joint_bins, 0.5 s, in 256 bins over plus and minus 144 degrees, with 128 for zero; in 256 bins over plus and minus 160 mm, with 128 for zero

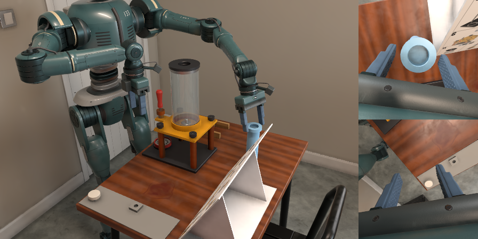R joints 88 38 -90 116 -92 90 -5, 390 -118 300, 0 0 -100, 99 -13 0, 59. L joints 84 20 -104 47 -89 60 21, 667 198 205, 26 -3 -97, -13 -99 0, 73. Torso joints 493. Base. Camera 1273 -725 818, -65 59 -47, 69 73 -4

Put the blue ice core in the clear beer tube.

128 128 128 128 128 128 128 137 128 128 128 128 128 128 128 105 128 128 128 128
